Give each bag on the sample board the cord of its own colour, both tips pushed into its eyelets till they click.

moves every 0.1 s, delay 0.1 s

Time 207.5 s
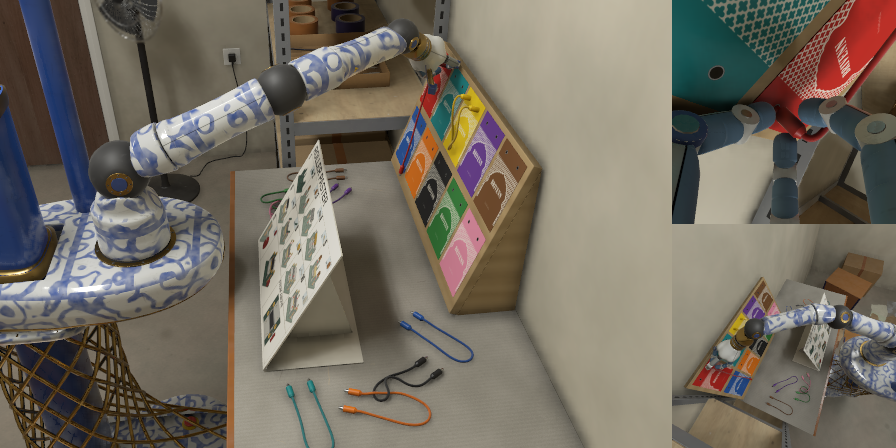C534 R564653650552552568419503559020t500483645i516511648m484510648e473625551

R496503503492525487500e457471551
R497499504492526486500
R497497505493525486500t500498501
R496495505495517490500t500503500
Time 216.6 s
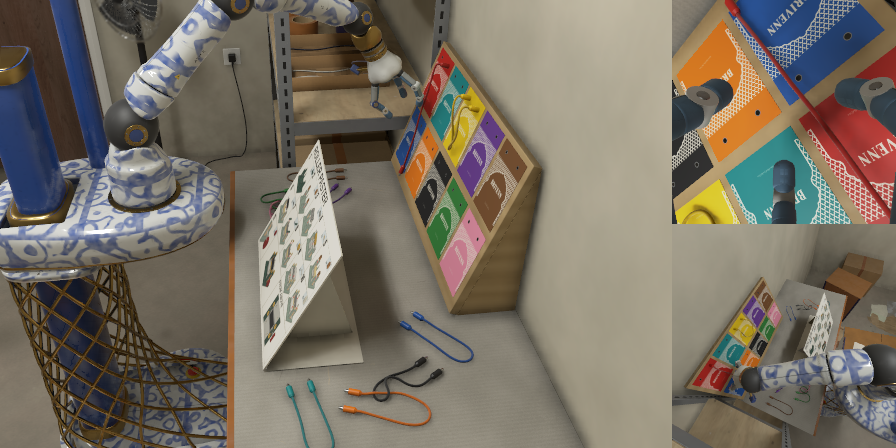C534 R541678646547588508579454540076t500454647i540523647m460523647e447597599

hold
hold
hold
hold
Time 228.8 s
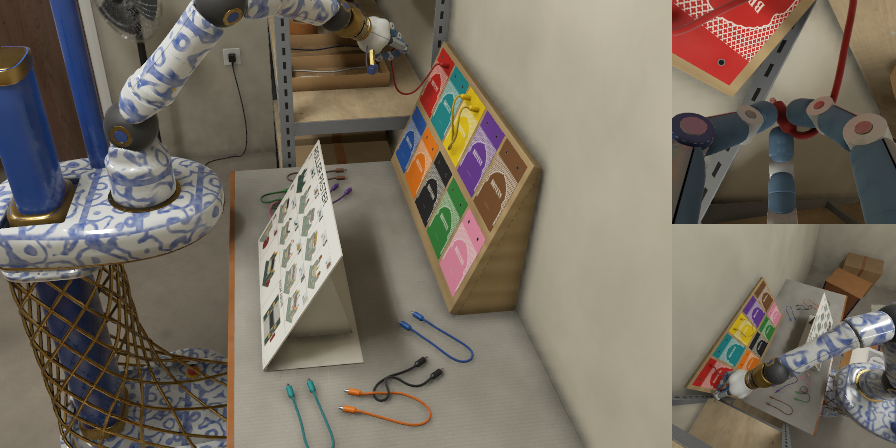C534 R541648664563552558429508570009t500486646i512504647m489504647e450594569

R530508504
R520508503
R510505502
hold
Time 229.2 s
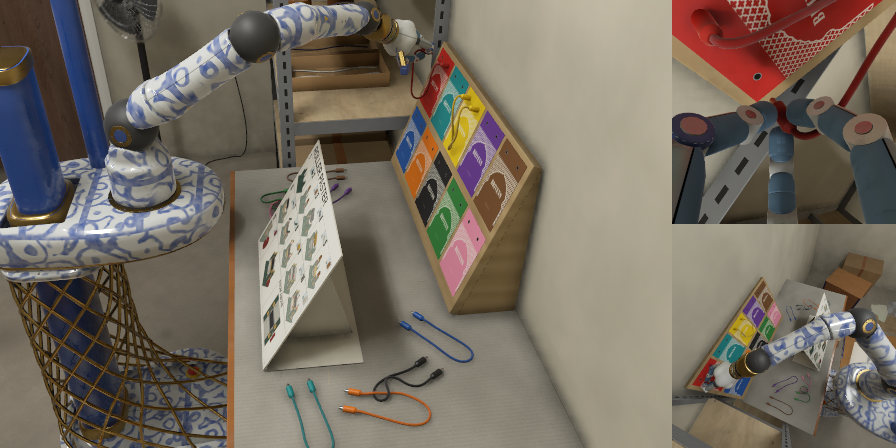C534 R555650665563551559425517564009t500486646i512504647m489504647e462608567

hold
hold
hold
hold
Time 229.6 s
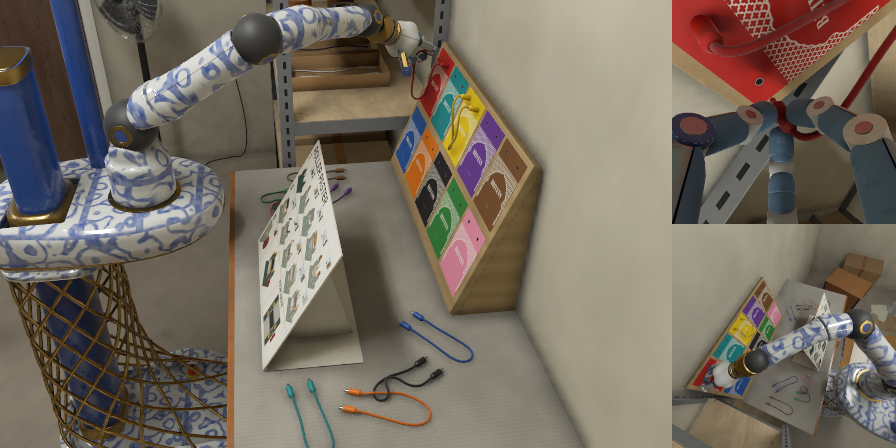C534 R555651665563551559425517565009t500486646i512504647m489504647e462609568

hold
R500499501
hold
hold
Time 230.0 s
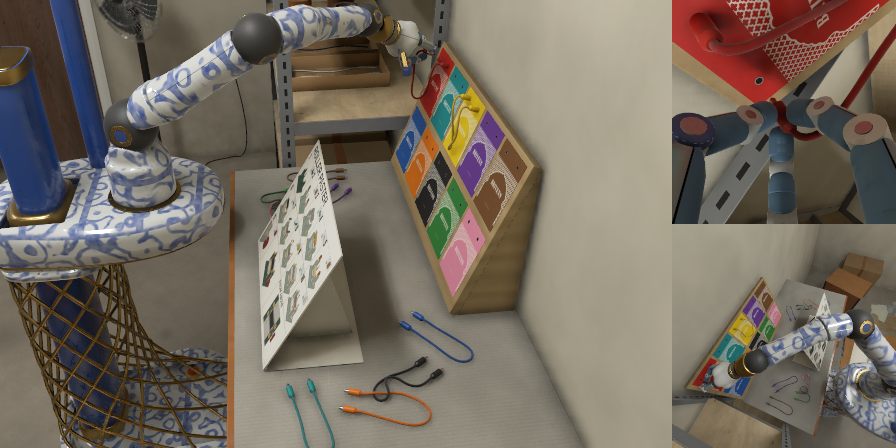C534 R555651666563551559426517565009t500486646i512504647m489504647e462609568

hold
R503502497500499500500
R506503495
R507503496
R505502499
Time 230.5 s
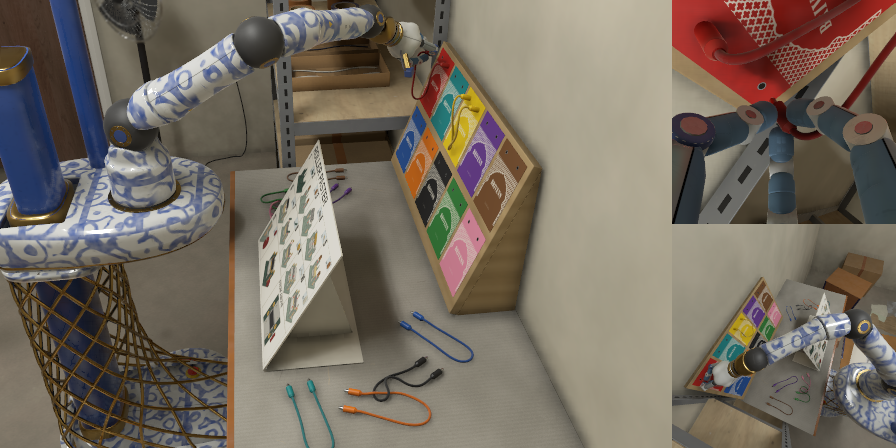C534 R557651665562551560425517564009t500486646i512504647m489504647e463611567

R503501500
hold
hold
hold
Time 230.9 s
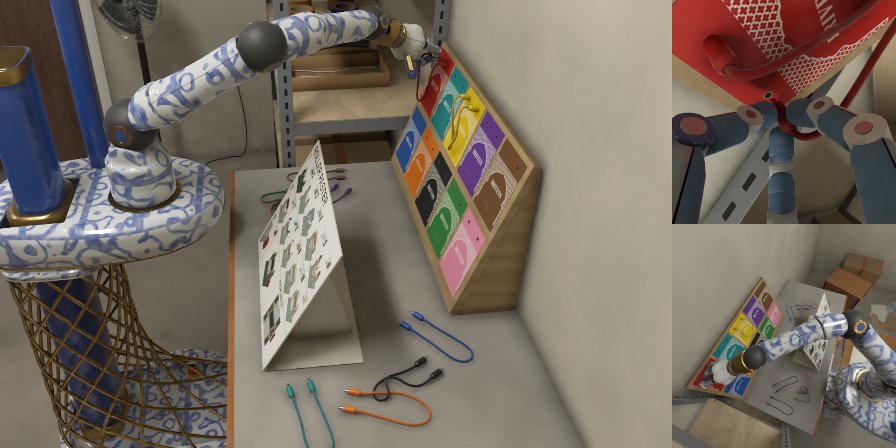C534 R558652664562551560425517564009t500486646i512504647m489504647e464612567

R501500500
R502501499
R503501500
R503500502
R503501503
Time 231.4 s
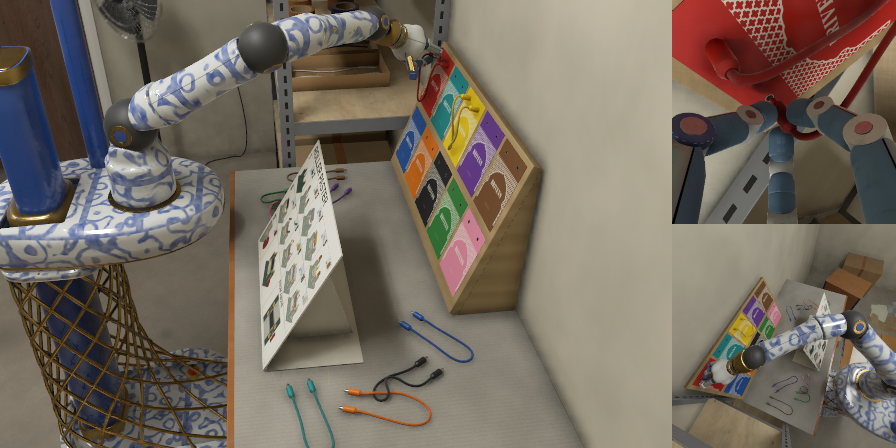C534 R559652664562551560425517564009t500486646i512504647m489504647e465613567

R503501502
R502500501
R502500501
hold
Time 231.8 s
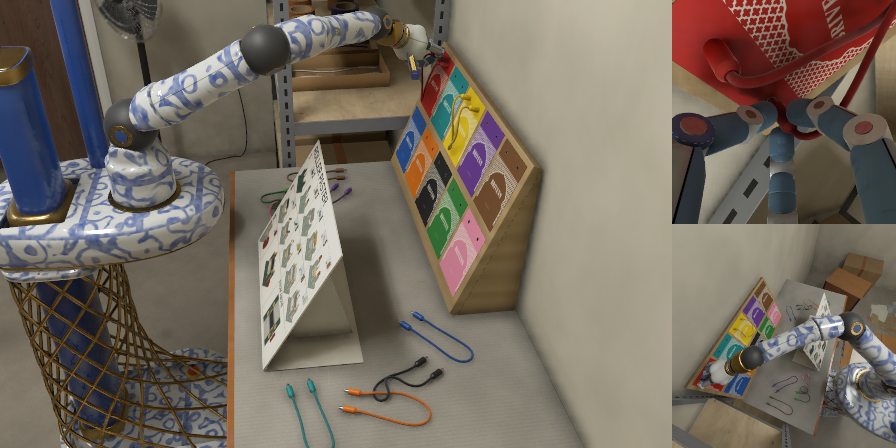C534 R560653665562551560425517564010t500486646i512504647m489504647e466614568

hold
hold
hold
hold
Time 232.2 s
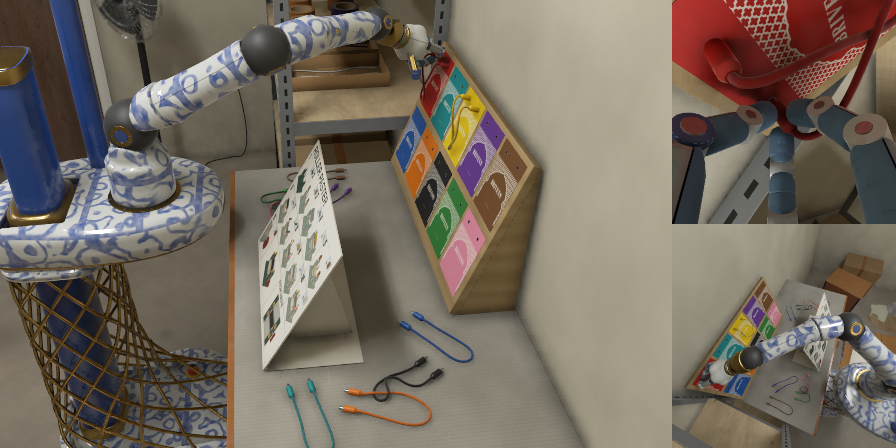C534 R561653665562551560425517564010t500486646i512504647m489504647e466615569

R501500500
R502501501
R503501501
R503500500
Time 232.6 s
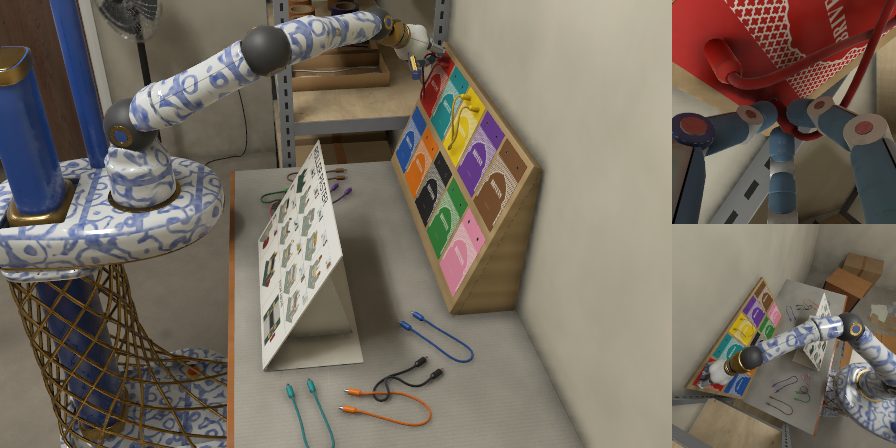C534 R561653666562551560425517564010t500486646i512504647m489505647e466615569

R503500499
R503502499
hold
R501503500
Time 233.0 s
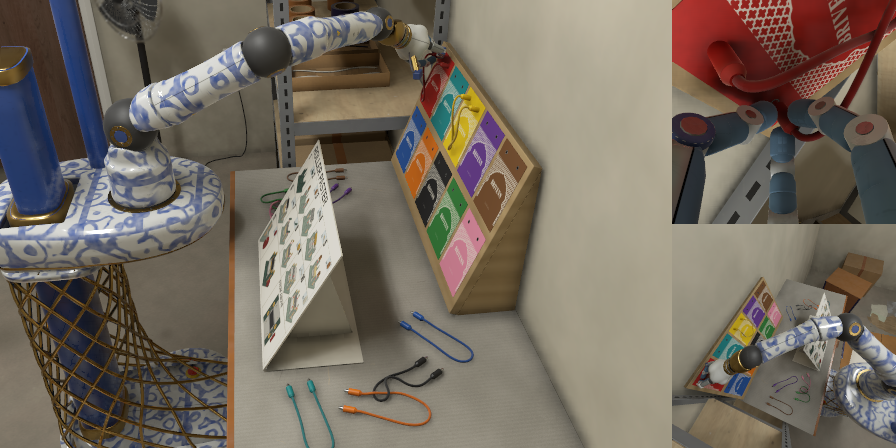C534 R561653665562551560425517564010t500486646i512505647m489505647e466616569

R501502500
R502500501
hold
hold
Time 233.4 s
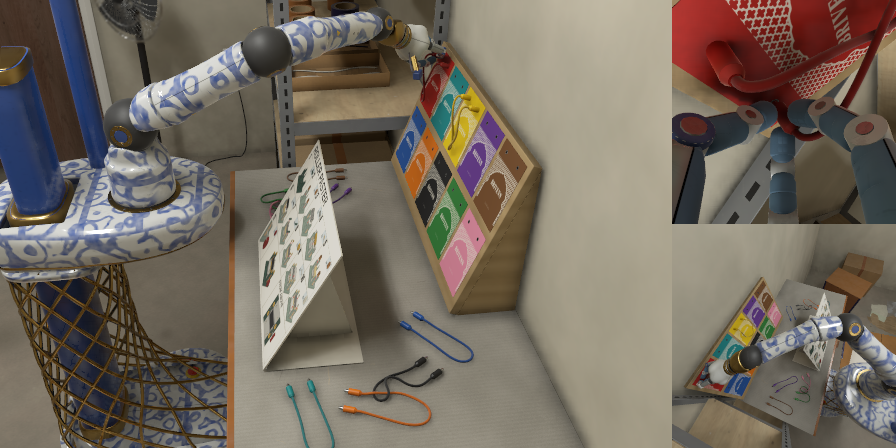C534 R561653666562551560425517564010t500486646i512505647m489505647e466616569

hold
R502501500
R503502500
hold
hold
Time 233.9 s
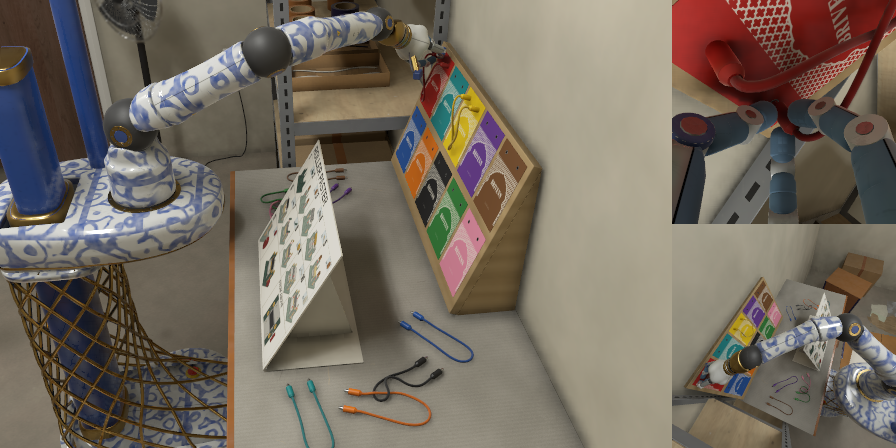C534 R562653666562551560425517564010t500486646i512505647m489505647e467616569

hold
Ri492499497m507499497
Rt500496500i504504499m494504499
Ri505505499m494505499
Ri505505499m494505499
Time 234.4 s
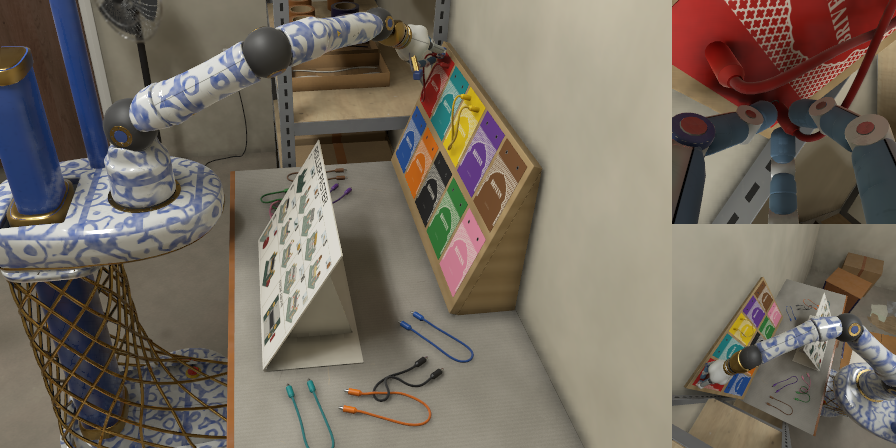C534 R562653666562551560425517564012t500485646i512506647m488506647e467616569

Ri503502500m497502500
R498500501498504498500i500500501m500500501
R496501502496511495500m501499501
R495501503495516492500i499499500e471460542
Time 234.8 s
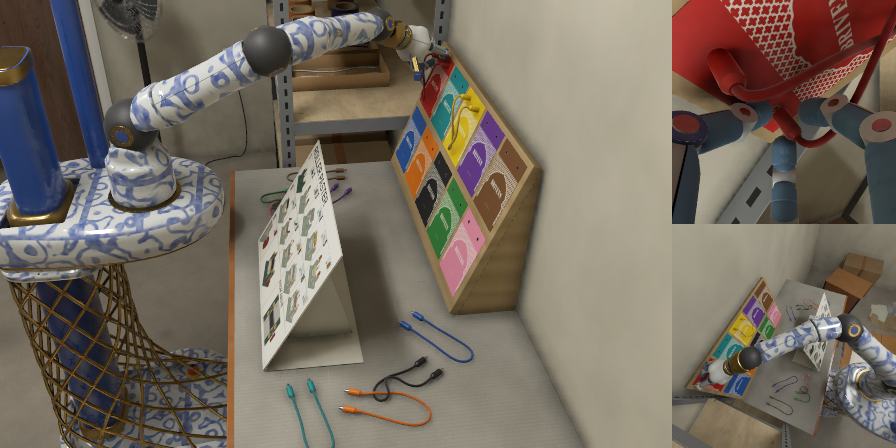C534 R562654666564551558427518566022t500482646i517510646m483510646e466614571

R496500502494518491500m501499500e473471545
R497499502494519490500e482486538
R498499503495518490500
R498498502496514492500
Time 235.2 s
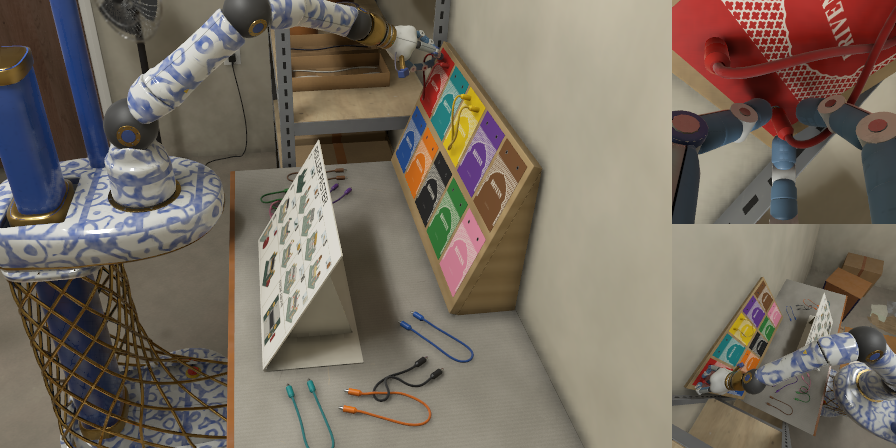C534 R561654666582545535448532579020t500482646i516509646m484509647e455602588

hold
hold
R500500500500501499500
hold
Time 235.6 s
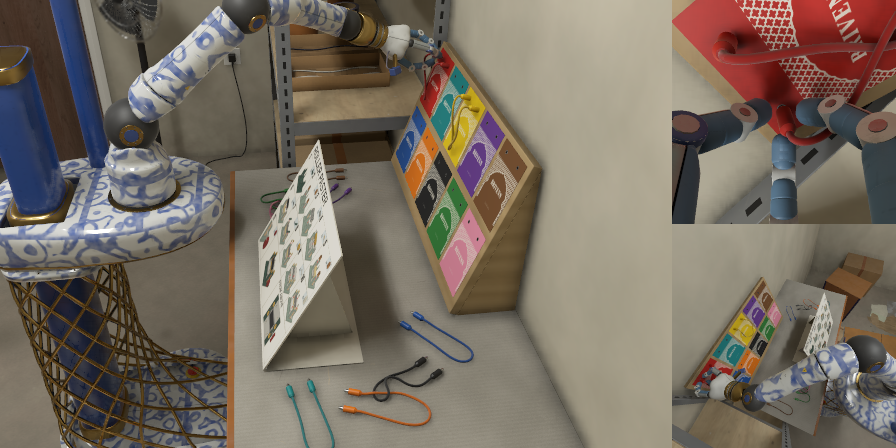C534 R561654666589540524461538584020t500482646i516509646m484509647e454602593

hold
hold
R500500500
Rt500502500i498499500m502499500
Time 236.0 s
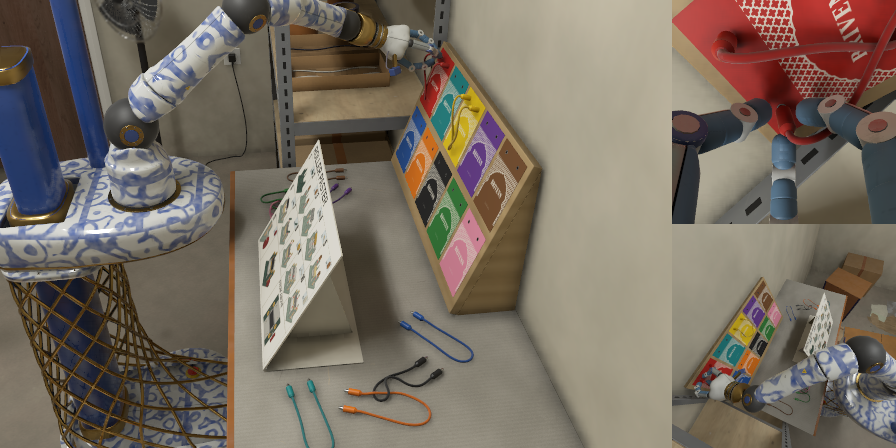C534 R561654666589539523462538584020t500482646i516509646m484509647e454603594

Rt500504500i496498500m504498500
Rt500504500m504498500
Rt500504500i496498500m504498500
Ri498499500m502499500
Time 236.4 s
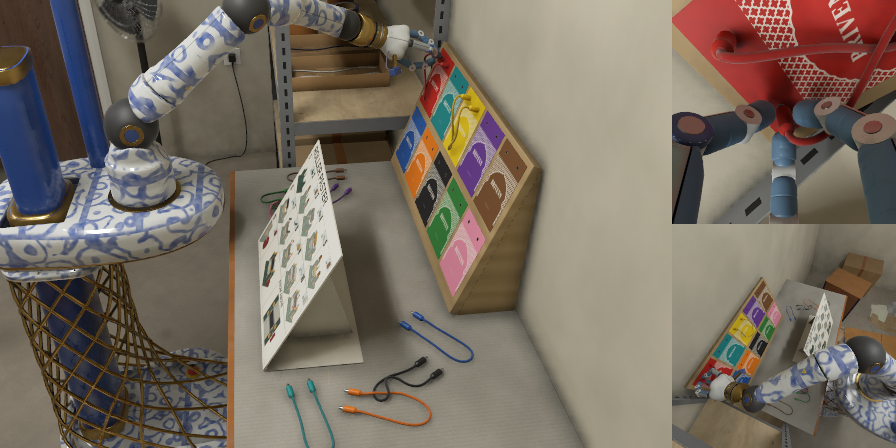C534 R561654666589539523462538584014t500485646i513508646m487508647e454603594

Rt500503498i495497497m506497497
Rt500508496i488493493m512493493
Rt500512494i483490490m518490489
Rt500512494i483491489m518490489
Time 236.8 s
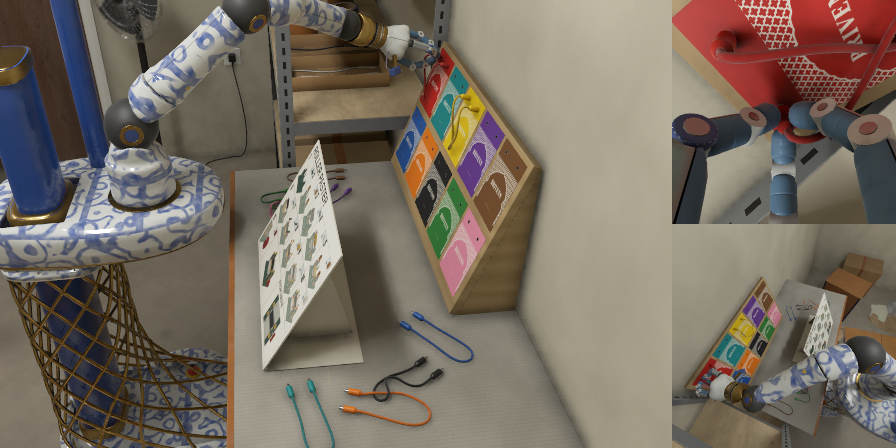C534 R561654666589539523462538584008t500489645i511506646m489506646e454603594

Ri483491490
R500500500
R501500500
R502501500
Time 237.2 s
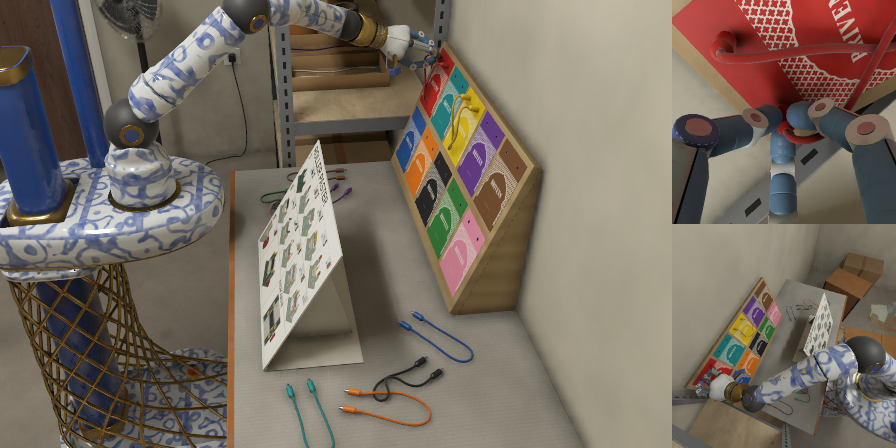C534 R561654666589539523462538584006t500490645i510505646m490505646e455603594

R504502500
R505502500
R506502500
R507503500
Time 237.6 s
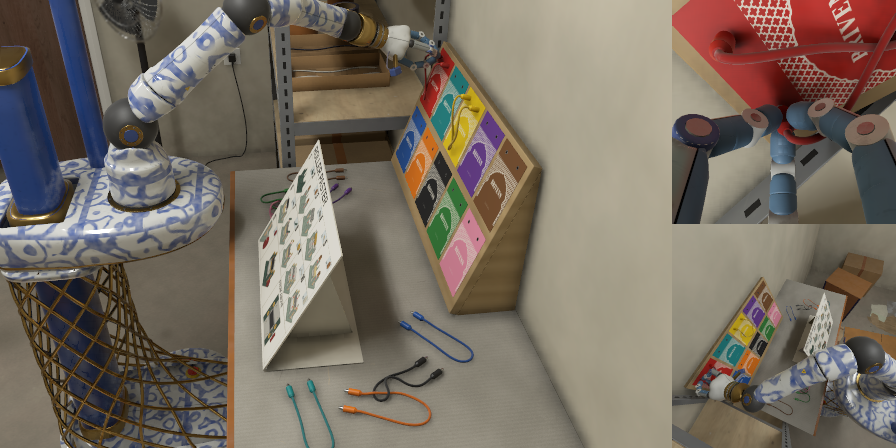C534 R561654667589539523462538584006t500490645i510505646m490505646e455603594

R507503500
R506503500
R505502500
hold
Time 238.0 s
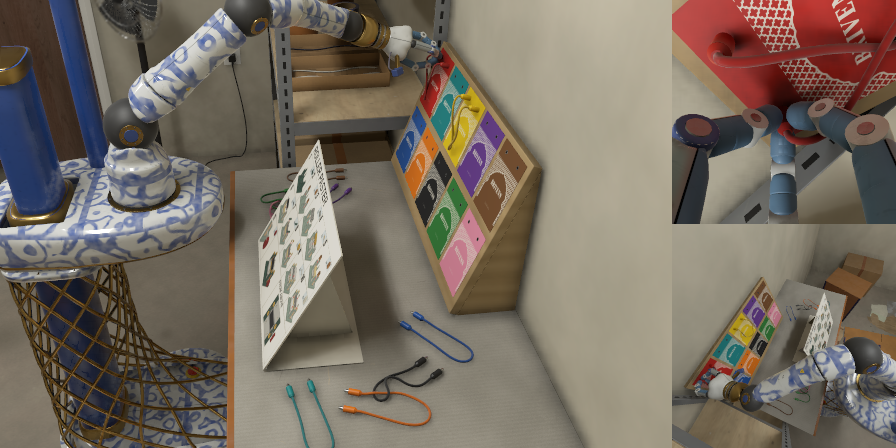C534 R562654667589539523462538584006t500490645i510505646m490505646e456604594

hold
R500500500
R496499500
R496499500
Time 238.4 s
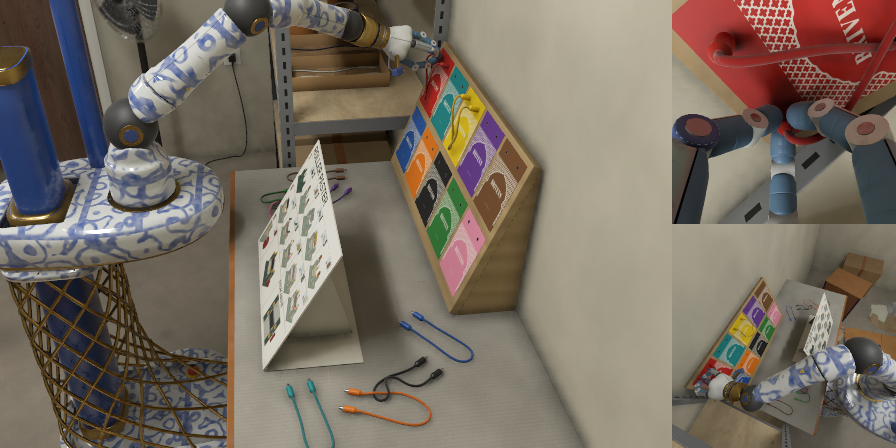C534 R562654667589539523462538584006t500490645i510505646m490505646e455604594

hold
hold
R499499500t500509495i485493491m516492491
R500500500t500502498i493497495m507497495
Rt500494501i503503500m498503500
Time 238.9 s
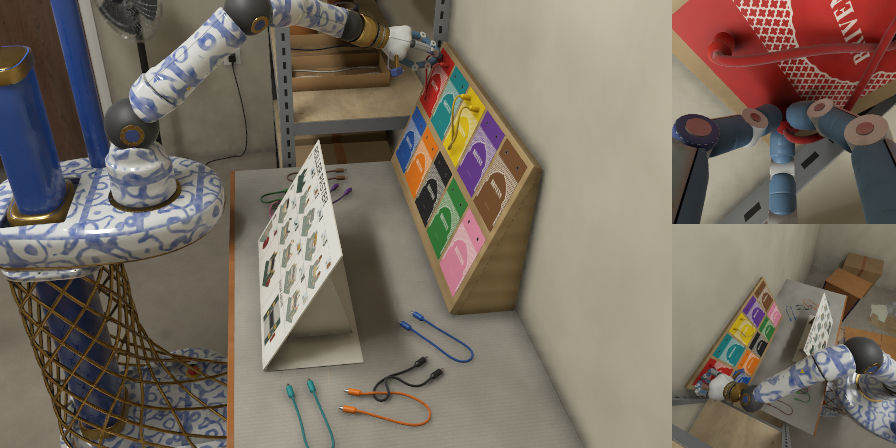C534 R562654667589539523462538584006t500490645i510505646m489505646e455604594

R498499499t500492502i506505501m494505501
R494497498t500492502i506505501m494505501
R491495497t500496501
R484492495m499501500
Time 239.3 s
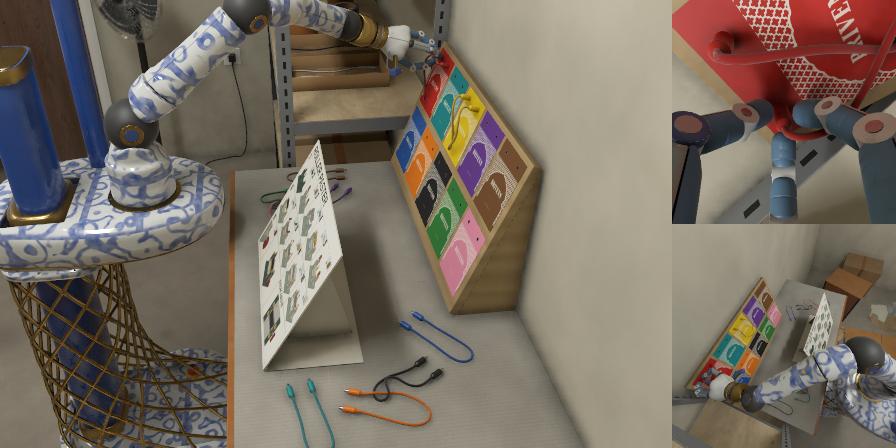C534 R561654667589539523462538584019t500482647i515509646m485509647e454603594

R477488492
R468484489500500501500
R465482488
R477488493
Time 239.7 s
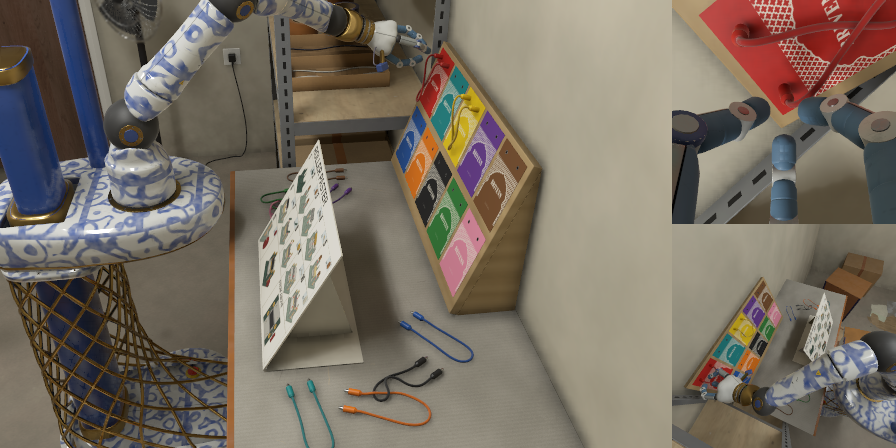C534 R551649663589539523461538584023t500481647i517510646m483510647e447594590

R492497498
hold
hold
hold
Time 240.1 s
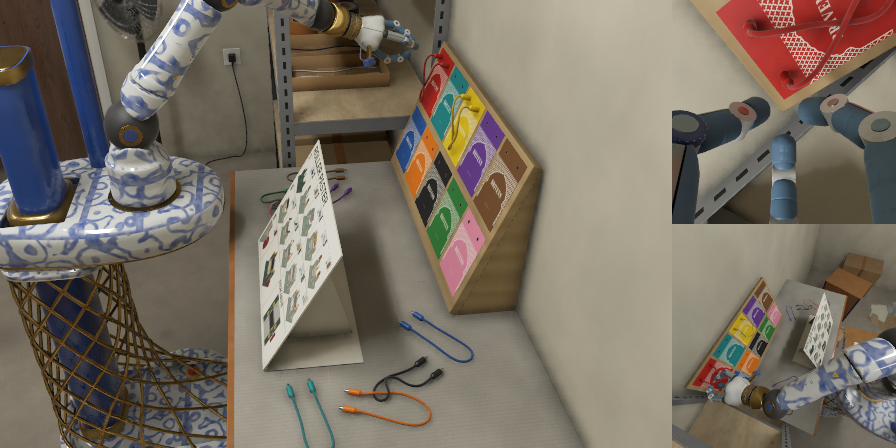C534 R545646661589539523461538584023t500481647i517510646m484510647e442589588

hold
B500499500
B500491500
B501477500
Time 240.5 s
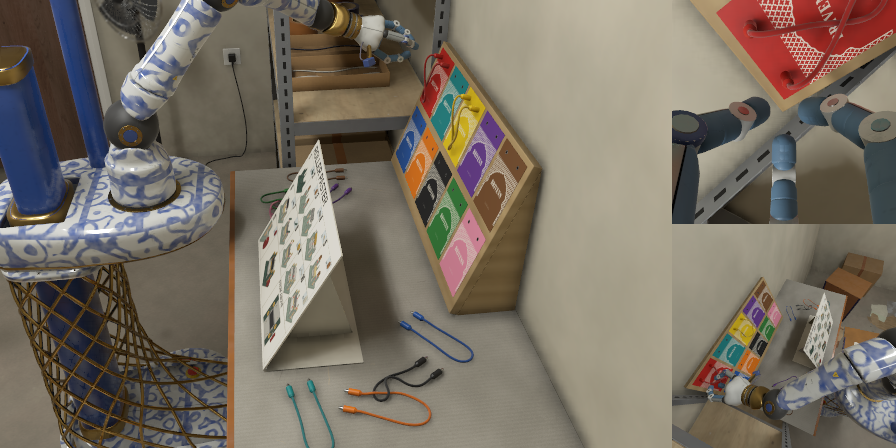C534 R545646661589539523461538584023t500481647i517510646m484510647e442589588

B501464500
B501458500
B501459500
B501466500
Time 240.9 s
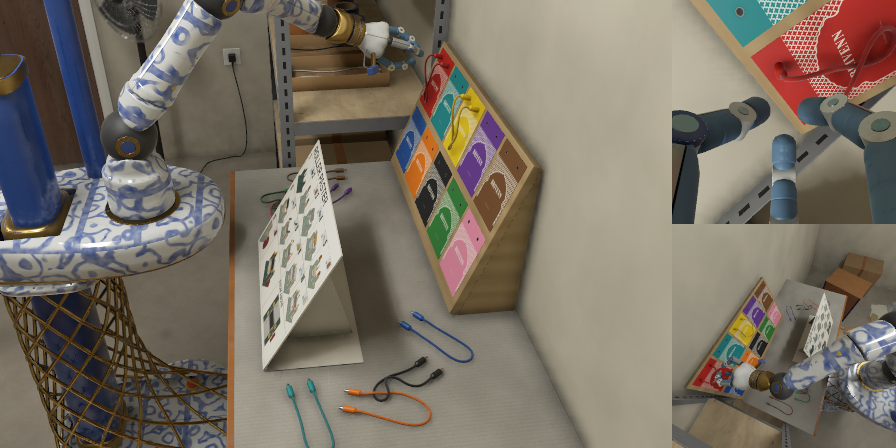C534 R547646647589539523461538584023t500481647i517510646m484510647e444589574

B500477500
hold
hold
R500500502
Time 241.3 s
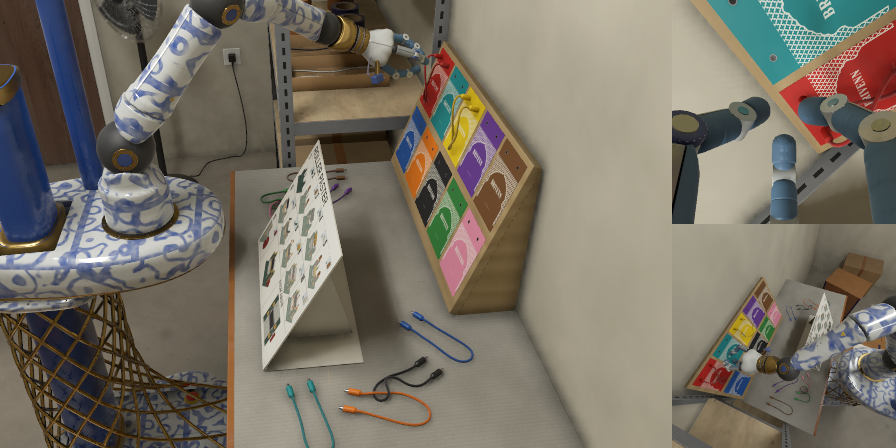C534 R548646636589539523461538584023t500481647i517510646m484510647e445589564

hold
hold
hold
hold
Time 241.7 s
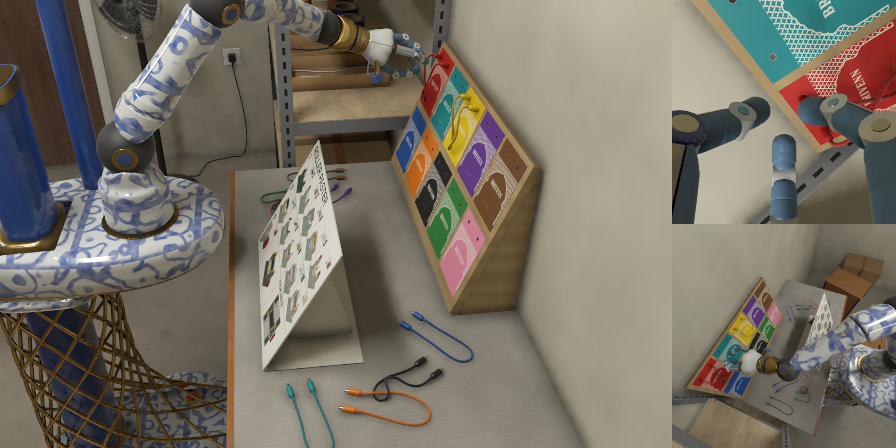C534 R548646637589539523461538584023t500481647i517510646m484510647e445589564

hold
R499502501
R492516508495498502500
R477545520486493506500
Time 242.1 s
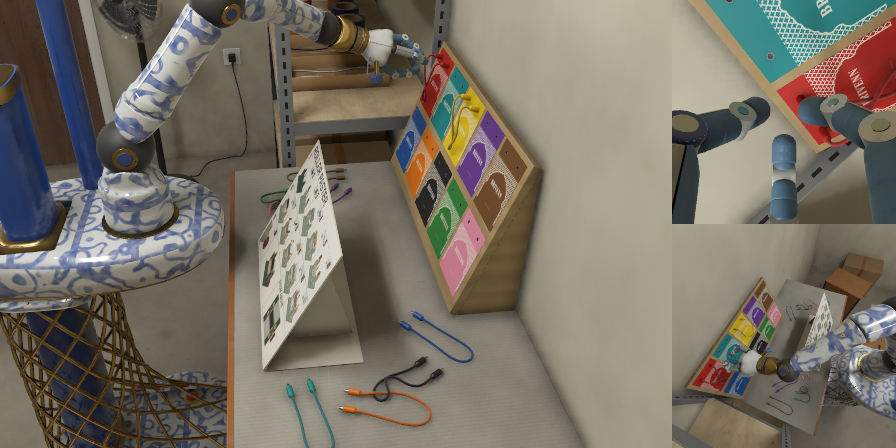C534 R548647637589540523461539583023t500481647i517510646m484510647e446589564

R455579532475487511500
R433603536465481514500e507522541
R416612529459477515500e502525550
R410605516459475515500e498527549
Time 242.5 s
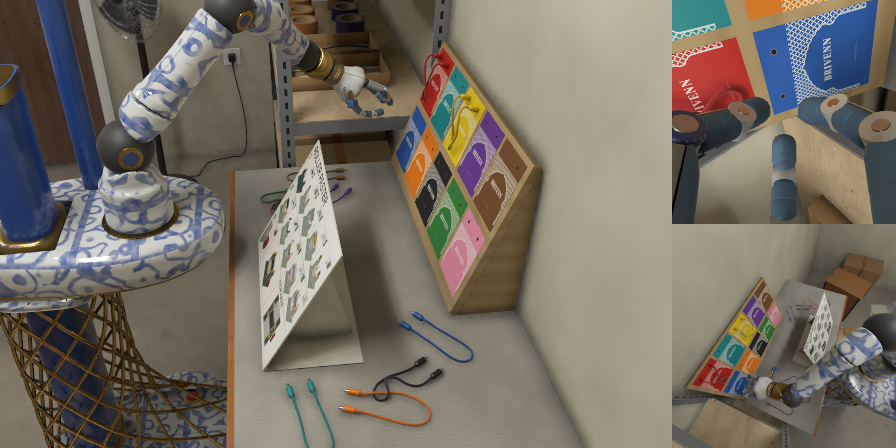C534 R524686651575563519437560549023t500481647i517510646m484510647e449596576

R419585503464476513500e494524542
R440558495473482509500e493518531
R468529495485490505500e496510516
R490509498495497503500e499504505
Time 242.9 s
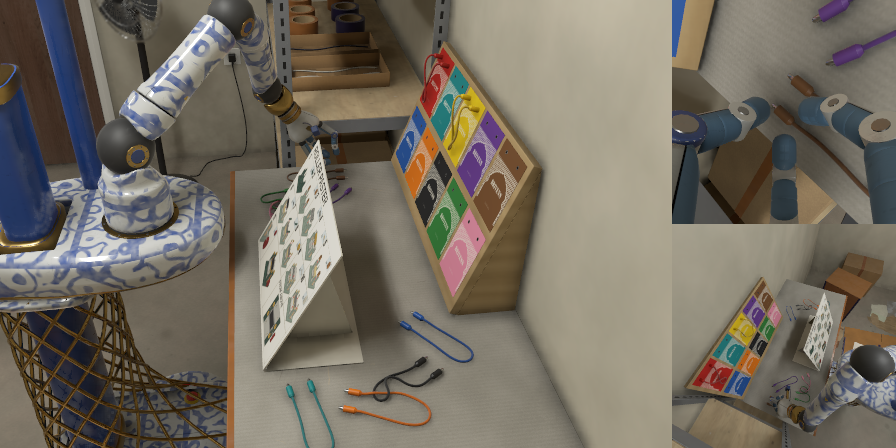C534 R492719651560580506420560496023t500481647i517510646m484510647e446606595

R499501499
hold
hold
hold
hold
